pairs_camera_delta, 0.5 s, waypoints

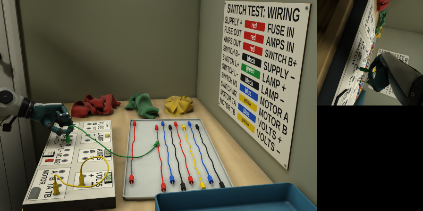R -290 91 1080, 76 62 -20, 45 -28 85, 0, tips 15 39 106, 19 53 109, 6 45 62, -10 43 56, -22 42 50. Base. Camera 503, 0 -95 -31

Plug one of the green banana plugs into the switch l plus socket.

position x=-2 y=+17 z=+1 rotation rx=+0.1 ry=+0.0 rz=+0.1 thumb thumb_x=+4 thumb_y=+15 thumb_z=-8 index index_x=+3 index_y=-16 index_z=-12 middle middle_x=+0 middle_y=+0 middle_z=+0 ring ring_x=+0 ring_y=-1 ring_z=+0 little little_x=+0 little_y=+0 little_z=+0 | base forward=+0 left=+0 turn_left=+0.0
